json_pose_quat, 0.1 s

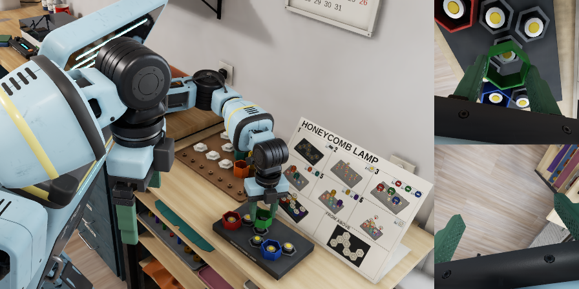R 349 -254 500, 0 0 -100, 0 100 0, 110. L 534 210 91, 0 0 -100, 92 38 0, 47. Base. Camera 509 -712 927, -10 83 -55, 99 15 4
{"right": {"position": [0.349, -0.254, 0.500], "rotation": [0.000, 0.000, 1.000, 0.001], "gripper": 0.110}, "left": {"position": [0.534, 0.210, 0.091], "rotation": [0.002, 0.556, 0.831, 0.000], "gripper": 0.047}, "base": [0.000, 0.000, 0.000]}

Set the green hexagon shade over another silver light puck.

{"left": {"position": [0.534, 0.211, 0.082], "rotation": [-0.002, 0.556, 0.831, -0.003], "gripper": 0.042}}
